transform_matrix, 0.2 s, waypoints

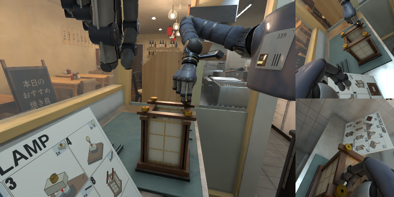R 359 -45 236, 0 0 -100, 39 92 0, 16, tips 15 30 124, 24 62 126, 6 59 125, -10 41 62, -21 40 56. L 521 370 384, 0 0 -100, 0 100 0, 20, tips 15 -29 124, 24 -65 125, 6 -64 125, -10 -40 66, -21 -39 60. Base. Camera 482 520 380, 4 -97 -24, -100 -5 2
right matrix: -0.922 0.386 0.003 0.359 0.386 0.922 -0.003 -0.045 -0.004 -0.002 -1.000 0.236; gripper: 0.016; thumb: 0.015 0.030 0.124; index: 0.024 0.062 0.126; middle: 0.006 0.059 0.125; ring: -0.010 0.041 0.062; little: -0.021 0.040 0.056
left matrix: -1.000 0.003 -0.001 0.521 0.003 1.000 -0.001 0.370 0.001 -0.001 -1.000 0.384; gripper: 0.020; thumb: 0.015 -0.029 0.124; index: 0.024 -0.065 0.125; middle: 0.006 -0.064 0.125; ring: -0.010 -0.040 0.066; little: -0.021 -0.039 0.060
base: 0.000 0.000 0.000

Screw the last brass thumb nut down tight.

right matrix: -0.873 0.488 0.002 0.360 0.488 0.873 -0.004 -0.044 -0.004 -0.002 -1.000 0.236; gripper: 0.001; thumb: 0.017 0.047 0.119; index: 0.022 0.051 0.123; middle: 0.005 0.052 0.121; ring: -0.010 0.041 0.061; little: -0.021 0.040 0.054
left thumb: 0.015 -0.029 0.125; index: 0.023 -0.064 0.126; ring: -0.010 -0.040 0.065; little: -0.021 -0.039 0.059
